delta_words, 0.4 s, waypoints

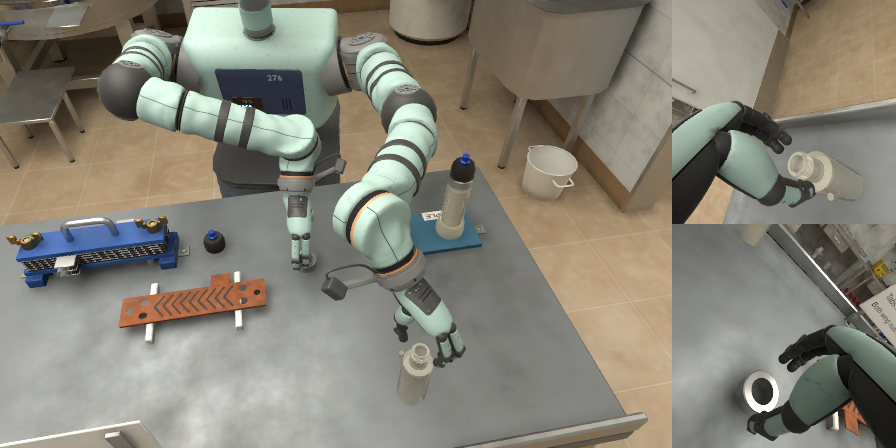R -68 668 570, 0 100 0, -6 0 -100, 59, tips 13 3 104, 18 75 106, 4 75 105. L 106 571 314, 0 100 0, -80 0 60, 42, tips 12 -12 105, 17 -67 105, 4 -66 105. Base. Camera 711, -1 72 69, 100 1 0

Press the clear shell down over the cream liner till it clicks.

R right 2 down 27 tipaway 0 close 14t500508500i500495500m500492500 L down 29 near 2 tipaway 0 close 14t500493500i500506500m500508500 B500500500
